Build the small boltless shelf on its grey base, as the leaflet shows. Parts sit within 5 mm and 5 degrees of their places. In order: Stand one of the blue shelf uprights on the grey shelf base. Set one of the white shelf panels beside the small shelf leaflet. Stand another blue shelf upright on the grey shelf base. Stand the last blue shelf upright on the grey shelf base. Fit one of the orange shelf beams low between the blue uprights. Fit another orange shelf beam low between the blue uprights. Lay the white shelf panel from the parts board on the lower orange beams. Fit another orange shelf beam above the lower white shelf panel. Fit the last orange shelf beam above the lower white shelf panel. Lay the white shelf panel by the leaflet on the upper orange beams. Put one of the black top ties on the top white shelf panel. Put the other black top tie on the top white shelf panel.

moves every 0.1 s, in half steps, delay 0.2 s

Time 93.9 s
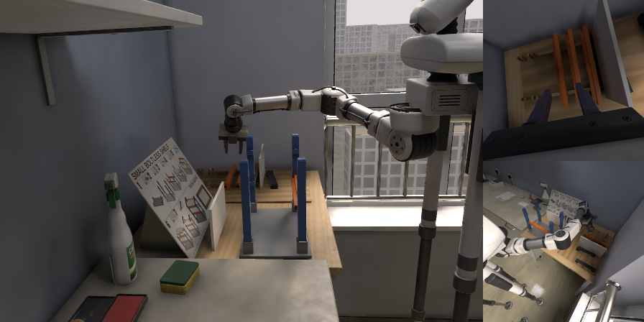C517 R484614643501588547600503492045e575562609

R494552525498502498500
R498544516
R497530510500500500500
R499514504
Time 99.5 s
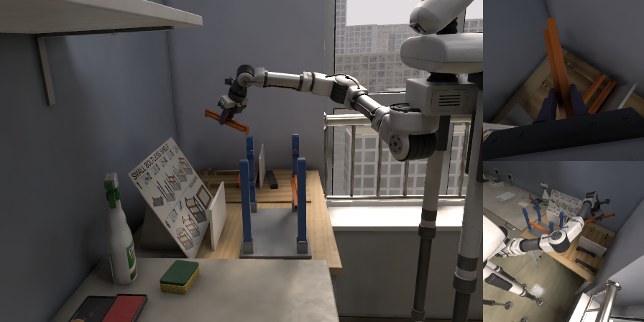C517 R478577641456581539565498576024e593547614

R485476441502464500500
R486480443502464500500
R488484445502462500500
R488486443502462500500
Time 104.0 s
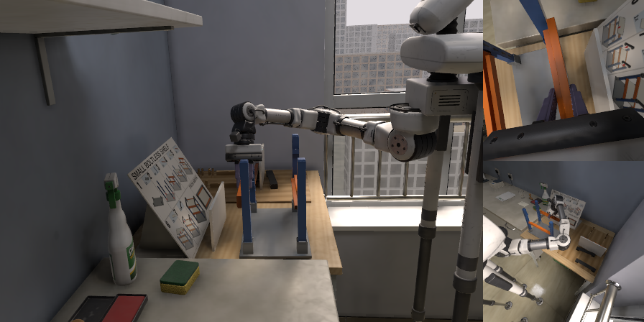C517 R499610533498591459400500507024e573575610

R518504499
R512508500
R504512499
R500514500
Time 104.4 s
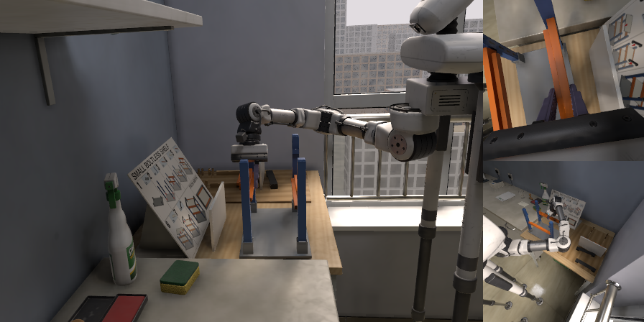C517 R503611533498591459400500507024e576576612

R500514500
R502514500
R502514500
R500516500
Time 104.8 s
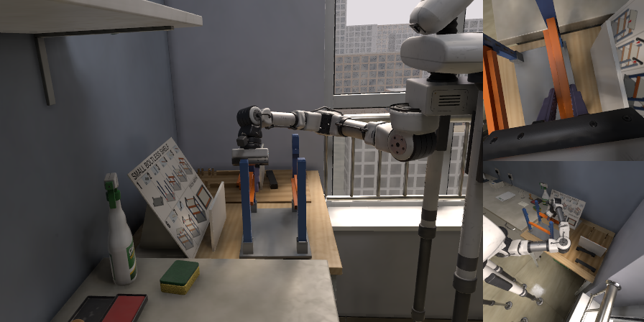C517 R503614533498591459400501507024e576577612

R500514500
R500510500
hold
hold
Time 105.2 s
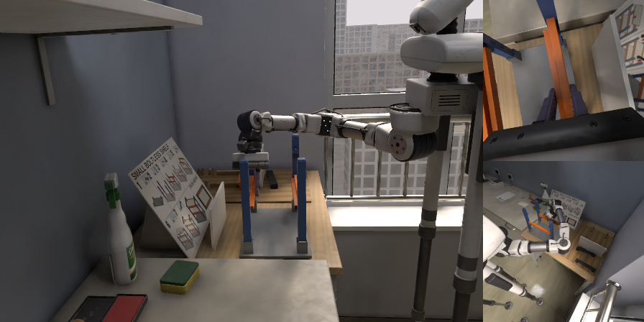C517 R503617533498591459400500507024e576579612

R500504500500500500515
hold
hold
hold
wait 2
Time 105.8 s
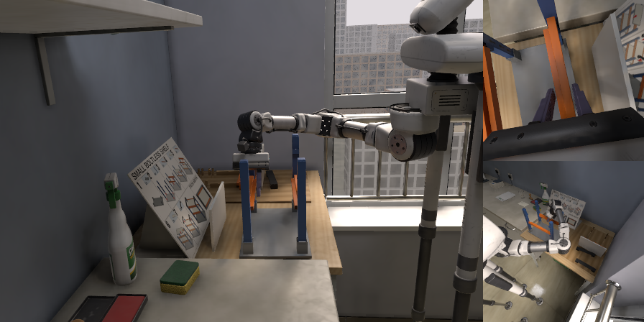C517 R503617533498591459400500507039e576579612

R500486500
R500464500
R498442500500504502500
R498426498501510504500
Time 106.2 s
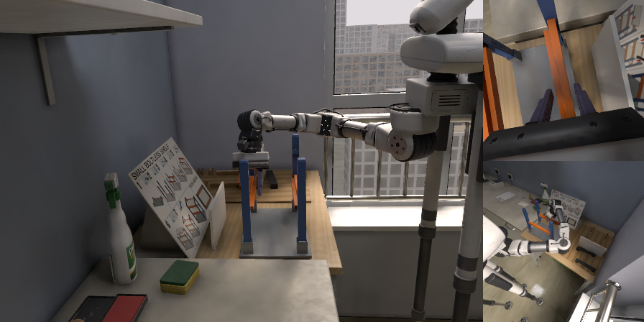C517 R503614533498591459400500507039e576577612

R496422499501520508500
R494428499499530510500
R492434499500534512489e519466507
R490438501498536514500e521468507
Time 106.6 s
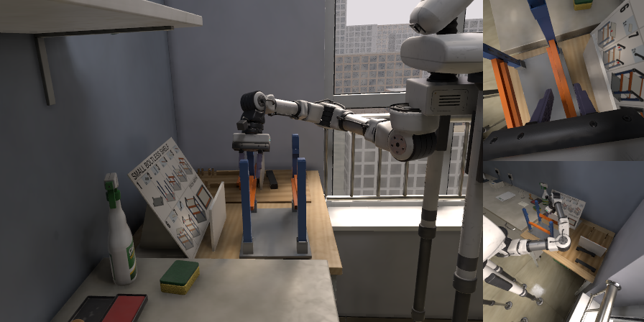C517 R502598533487591461402495521039e578568612

R490440503496536515500e525462506
R491442507496536515500
R490442514498536512500
R489444520497536510500
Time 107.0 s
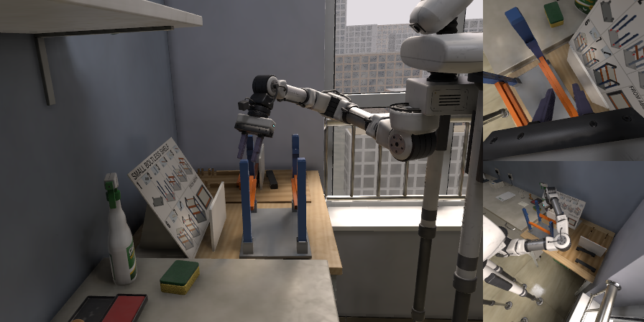C517 R500583534464587467415484550028e583560614

R489448524495536509500
R490448530495536509500
R491450536497538508500
R490452540497538508500
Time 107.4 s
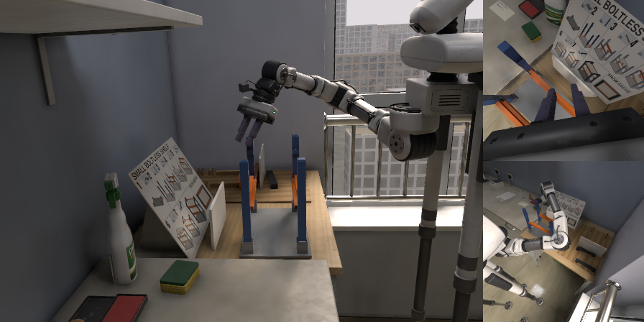C517 R497571540450584477433480572028e589551614

R490456544495536509500
R491460550495536507500e524476499
R494464553497538507500e510496503
R493468560497538507500e508500503
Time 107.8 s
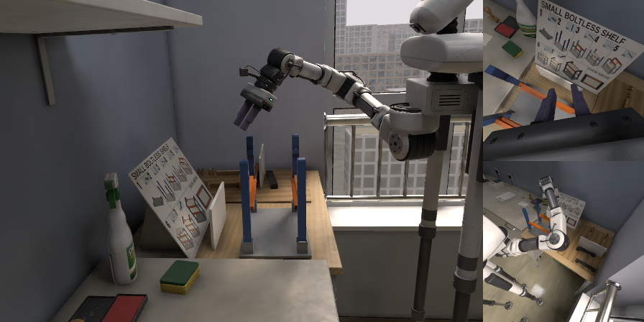C517 R495562550441580490457479588028e595544613

R493474564497538505500e516490502
R495476565497538505500e510498503
R498480567499538504500e503508504
R497486573499538504500e510500503
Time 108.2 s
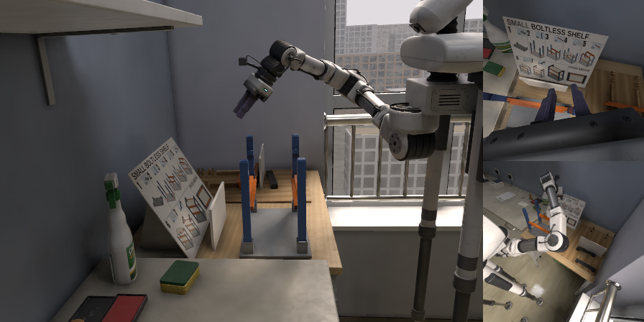C517 R494556562437577504482480596028e598543614

R497488575499538504500e518490501
R501492575499538506500e509504505
R502498572499538506500e501516508
R504504572499538504500e507508505
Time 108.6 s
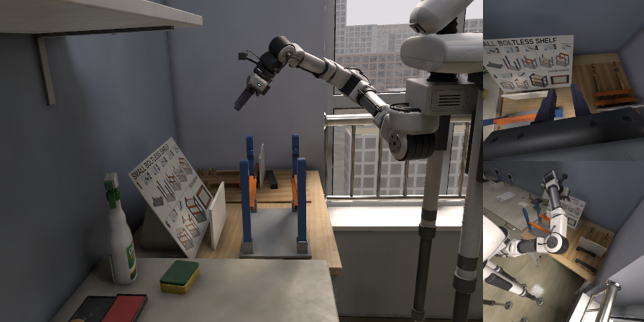C517 R494554580438575523514482597028e600544615

R506506572499538504500
R508510570499538506500
R510514569499538506500
R514522569501538504500
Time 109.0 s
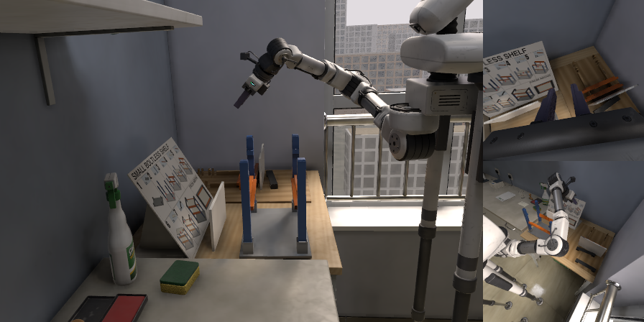C517 R496555596444572540542484589028e602545616

R516526566501538504500
R515530562501538506500
R517534562501538506500
R519538560501538506500
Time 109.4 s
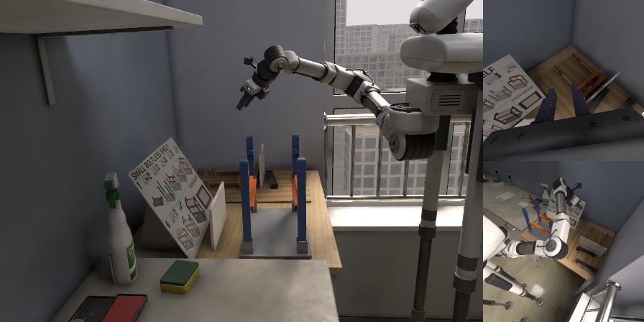C517 R499561610454570555566486573028e605544616

R520542556499538506500
R520546552497538507500
R519552548497538507500
R520556542497538505500e494510503
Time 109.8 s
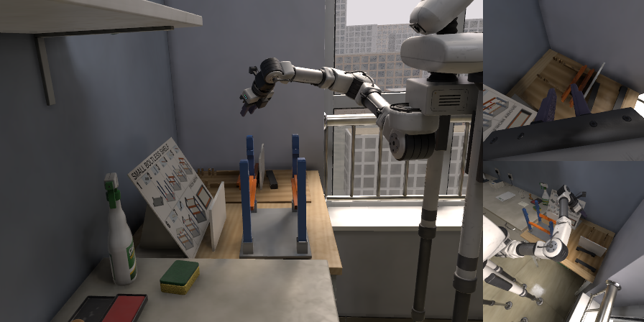C517 R503569621466569564583490554028e606547617

R522560539497538505500e490510501
R523562535497538505500
R523566533495538505500
R523568531495538505500
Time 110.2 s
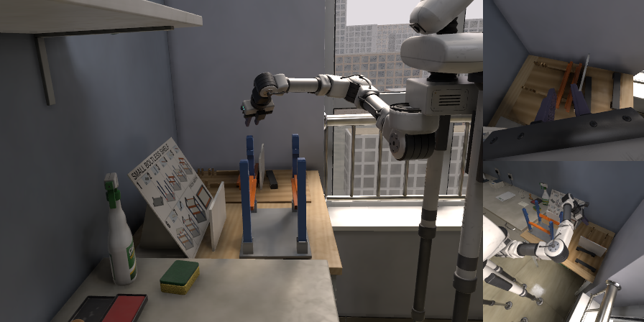C517 R508582630483569570596495529028e604550618

R523572531498538502500e484522502
R523572531500536502500e486506498
R521566533501532504500e488510500
R516558538501522504500
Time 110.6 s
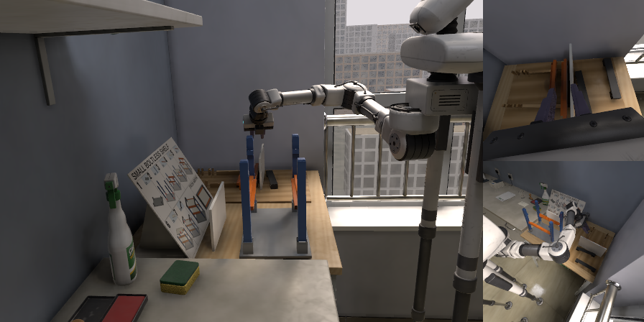C517 R513597637501570571600498501028e600555619

R509550537500512502500
R507538531
R503522522
hold
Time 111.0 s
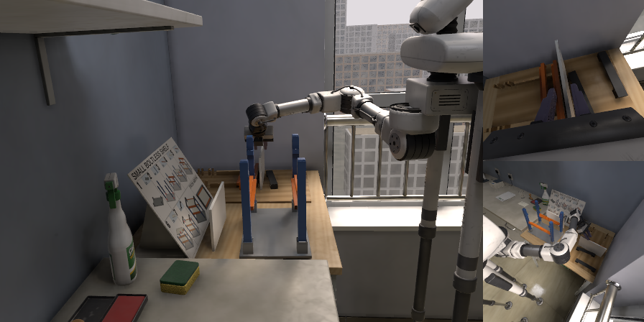C517 R515608644508570571599500489028e600559620

hold
hold
R500514514
R502530530500500498500
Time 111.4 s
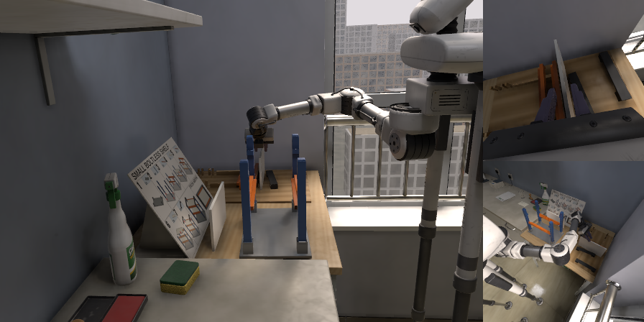C517 R516609646507570571599500490028e601560620

R503538538
R503536536
R502528528
R503520520
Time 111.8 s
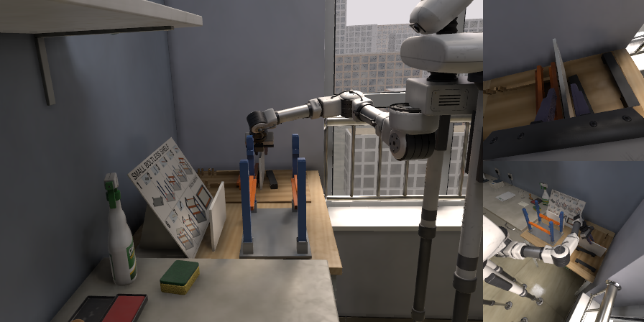C517 R516617653508570571599499490028e601564621

R501512510
R501506506
hold
hold
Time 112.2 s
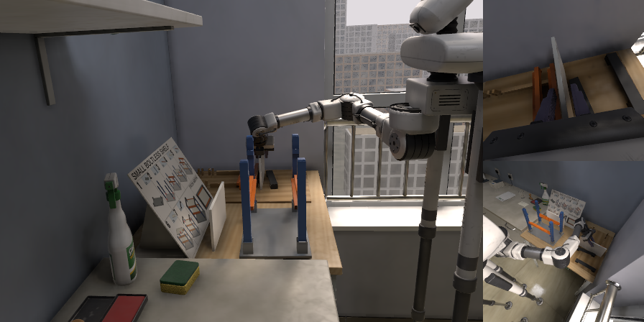C517 R516620656508570571599499490028e602565621

R500500498500500500472
hold
hold
hold
hold
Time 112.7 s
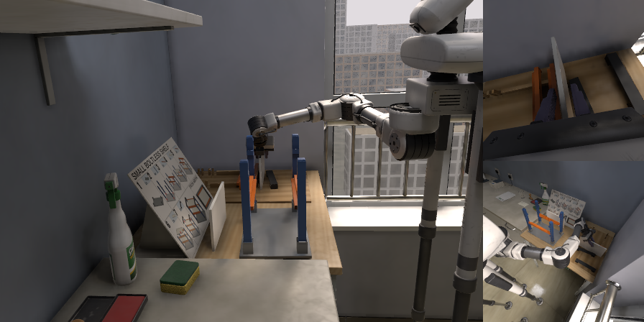C517 R516620656508570571599499490021e602565621

hold
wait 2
R500498500
R500494500
R500484500
